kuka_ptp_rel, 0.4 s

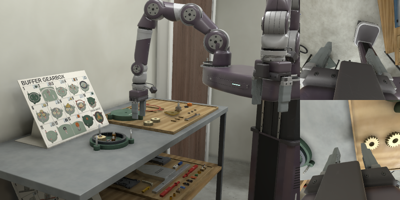R joints 41 46 24 102 3 8 10, 327 -415 73, 1 0 -100, -81 -59 -1, 58. L joints 39 -5 28 128 0 29 -39, 248 340 274, 0 0 -100, 0 -100 0, 94. Torso joints 863. Base. Camera 973 1089 483, -42 -89 -20, -91 42 1

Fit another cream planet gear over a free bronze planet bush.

R: PTP_REL {A1 10.26, A2 -0.12, A3 1.58, A4 1.76, A5 2.17, A6 -3.29, A7 -2.58}
L: PTP_REL {A1 -0.02, A2 0.05, A3 0.00, A4 -0.04, A5 -0.01, A6 0.00, A7 0.02}
